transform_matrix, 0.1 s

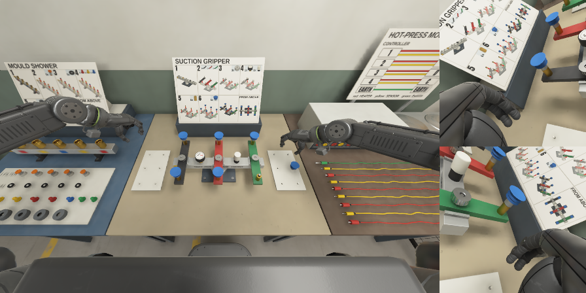R 505 -299 142, 1 1 -100, 71 71 1, 49, tips 13 8 105, 20 70 105, 6 70 105, -8 34 56, -18 33 50. L 507 330 222, 0 0 -100, -77 64 0, 40, tips 13 -13 105, 20 -66 106, 5 -66 106, -8 -33 56, -18 -33 50. Base. Head 0 52. Camera 129 0 641, 61 0 -79, 0 -100 0
right matrix: -0.709 0.705 0.012 0.505 0.705 0.709 0.005 -0.299 -0.005 0.012 -1.000 0.142; gripper: 0.049; thumb: 0.013 0.008 0.105; index: 0.020 0.070 0.105; middle: 0.006 0.070 0.105; ring: -0.008 0.034 0.056; little: -0.018 0.033 0.050
left matrix: -0.643 -0.765 0.003 0.507 -0.765 0.643 0.001 0.330 -0.003 -0.002 -1.000 0.222; gripper: 0.040; thumb: 0.013 -0.013 0.105; index: 0.020 -0.066 0.106; middle: 0.005 -0.066 0.106; ring: -0.008 -0.033 0.056; little: -0.018 -0.033 0.050
base: 0.000 0.000 0.000
head: -0.002 0.909

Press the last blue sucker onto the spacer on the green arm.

right matrix: -0.703 0.712 0.006 0.488 0.712 0.703 0.000 -0.343 -0.004 0.004 -1.000 0.105; thumb: 0.013 0.009 0.105; middle: 0.006 0.071 0.105; little: -0.018 0.032 0.050
left matrix: -0.643 -0.766 0.003 0.507 -0.766 0.643 0.001 0.330 -0.003 -0.002 -1.000 0.222; thumb: 0.013 -0.012 0.104; ring: -0.008 -0.034 0.055; little: -0.017 -0.033 0.049
head: 0.001 0.907
